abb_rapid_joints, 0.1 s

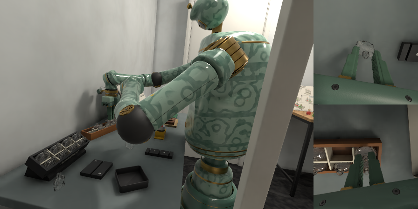R joints 75 10 -73 68 102 -113 95, 554 -56 60, 0 0 -100, -7 -100 0, 11. L joints 55 37 -65 122 106 -130 23, 374 142 50, 0 0 -100, -99 14 0, 24. Torso joints 321. Base. Camera 158 784 343, 17 -96 -21, -98 -19 8
T_ROB_R: MoveAbsJ [75.1,10.5,-73.0,67.7,101.6,-113.0,94.5], vmax, fine, tool0;
T_ROB_R: g_MoveTo 10.7;
T_ROB_L: MoveAbsJ [54.7,36.7,-65.5,121.6,106.3,-130.1,22.9], vmax, fine, tool0;
T_ROB_L: g_MoveTo 23.8;
Set_torso [320.8];
Set_base [0.0,0.0,0.0];

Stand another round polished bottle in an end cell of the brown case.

T_ROB_R: MoveAbsJ [74.6,10.3,-73.0,67.2,100.7,-112.3,93.9], vmax, fine, tool0;
T_ROB_R: g_MoveTo 0.0;
Set_base [0.1,0.1,0.0];
